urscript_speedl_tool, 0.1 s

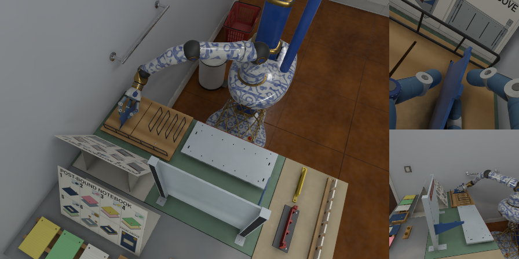R -366 1224 761, -39 41 -82, -90 0 43, 33, tips 0 -25 146, 21 13 147, -21 13 147. Base. Camera 1264, 0 88 48, 100 -1 0

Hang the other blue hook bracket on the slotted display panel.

speedl(in_tool([0.000, 0.000, 0.000, 0.00, 0.00, 0.00]), a=5)
rq_move(202)
set_thumb([0.000, 0.022, -0.004])
set_index([-0.021, -0.020, 0.000])
set_middle([0.021, -0.020, 0.001])
set_base([0.000, 0.000, 0.00])
